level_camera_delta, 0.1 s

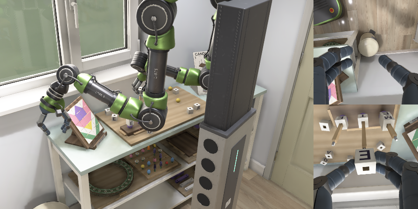R -61 815 1594, -24 93 29, -77 0 -64, 27, tips 0 -22 145, 12 21 146, -12 21 146. L -371 737 1077, 0 100 0, -88 0 -47, 43, tips 0 31 145, 12 -30 146, -12 -30 146. Base. Camera 1075, 2 49 87, 100 -3 0

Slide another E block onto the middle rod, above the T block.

R500512500500500500485t500510497i500491498m500490497 L500500500500500500501t500500501i500501500m500501500 B500500500
